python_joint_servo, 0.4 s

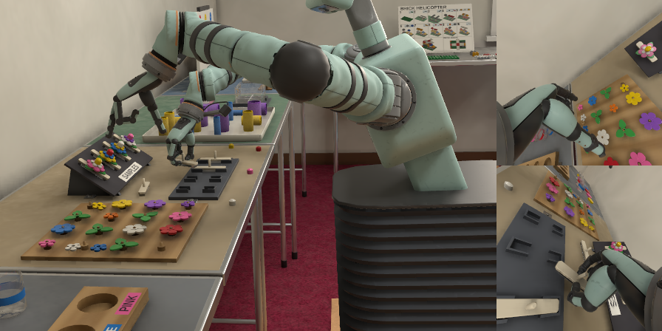R joints 108 47 -81 97 94 -56 38, 591 23 32, 1 -1 -100, 56 83 0, 4, tips 14 26 90, 17 49 91, 6 37 53. L joints 113 95 -72 110 107 -96 91, 590 342 192, 0 0 -100, -95 -31 0, 61, tips 13 11 103, 13 -89 104, 5 -36 63. Torso joints 81. Base. Camera 206 1478 453, 15 -95 -28, -99 -14 -4
right.servo_j([1.891, 0.826, -1.419, 1.694, 1.641, -0.970, 0.660])
right.gripper.move(0.004)
right.move_thumb(0.014, 0.026, 0.090)
right.move_index(0.017, 0.049, 0.091)
right.move_middle(0.006, 0.037, 0.053)
left.servo_j([1.972, 1.660, -1.250, 1.924, 1.868, -1.675, 1.582])
left.gripper.move(0.061)
left.move_thumb(0.013, 0.011, 0.103)
left.move_index(0.013, -0.089, 0.104)
left.move_middle(0.005, -0.036, 0.063)
torso.move(0.081)
base.move(0.000, 0.000, 0.000)

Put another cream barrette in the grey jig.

right.servo_j([1.826, 0.730, -1.319, 1.637, 1.938, -1.025, 0.101])
right.gripper.move(0.000)
right.move_thumb(0.015, 0.036, 0.085)
right.move_index(0.017, 0.040, 0.086)
right.move_middle(0.006, 0.038, 0.053)
left.move_thumb(0.013, 0.010, 0.103)
